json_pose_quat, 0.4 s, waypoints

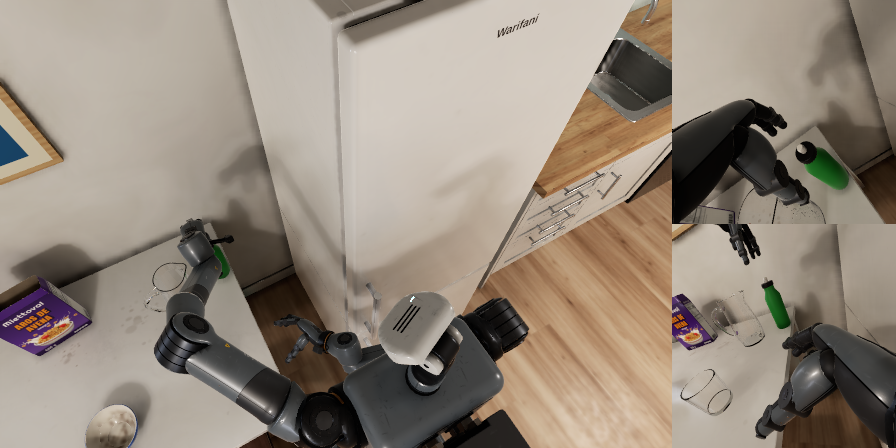R 409 195 873, 17 82 -54, 98 -20 1, 96, tips 17 -13 122, 29 106 123, 6 107 124, -18 107 121. L 748 285 1046, 14 1 -99, -99 1 -14, 88, tips 17 6 123, 28 -99 125, 6 -99 125, -13 -40 66. Camera -71 216 2217, 49 -23 -84, -47 -88 -4
{"right": {"position": [0.409, 0.195, 0.873], "rotation": [0.301, -0.678, -0.557, -0.372], "gripper": 0.096, "thumb": [0.017, -0.013, 0.122], "index": [0.029, 0.106, 0.123], "middle": [0.006, 0.107, 0.124], "ring": [-0.018, 0.107, 0.121]}, "left": {"position": [0.748, 0.285, 1.046], "rotation": [0.054, -0.703, 0.708, -0.044], "gripper": 0.088, "thumb": [0.017, 0.006, 0.123], "index": [0.028, -0.099, 0.125], "middle": [0.006, -0.099, 0.125], "ring": [-0.013, -0.040, 0.066]}}

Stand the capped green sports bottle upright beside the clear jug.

{"right": {"position": [0.409, 0.196, 0.873], "rotation": [0.301, -0.679, -0.557, -0.372], "thumb": [0.017, -0.014, 0.121]}, "left": {"position": [0.722, 0.288, 1.064], "rotation": [0.078, -0.701, 0.705, -0.075], "thumb": [0.017, 0.005, 0.123], "middle": [0.006, -0.098, 0.125], "ring": [-0.013, -0.041, 0.066]}}
